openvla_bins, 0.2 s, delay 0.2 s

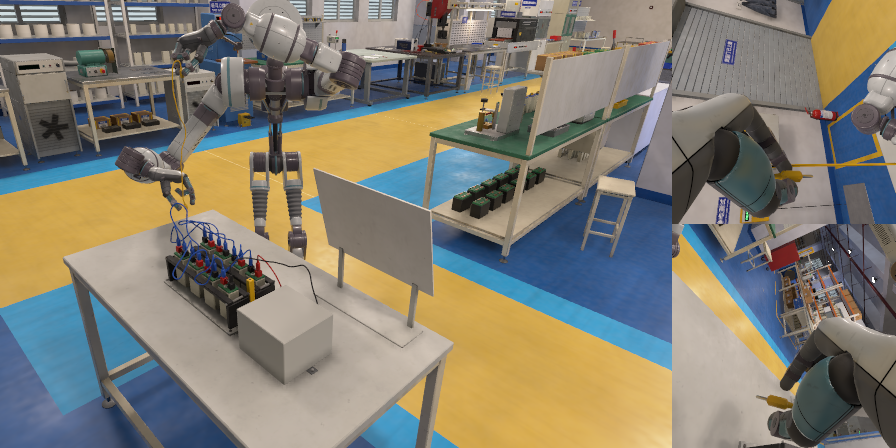R -581 -80 1789, 43 90 -3, 85 -40 34, 17, tips 21 32 153, 23 84 155, 9 54 93. L -525 -522 1577, -31 92 -26, 94 25 -23, 0, tips 22 -42 152, 25 -69 154, 9 -56 78. Base. Camera 920, 3 -90 -44

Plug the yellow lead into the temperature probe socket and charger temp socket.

128 128 128 128 128 128 19 127 127 128 127 129 128 128 128 130 128 128 128 128 128 128 0 128 128 128 128 128 128 128 128 128 128 128 128
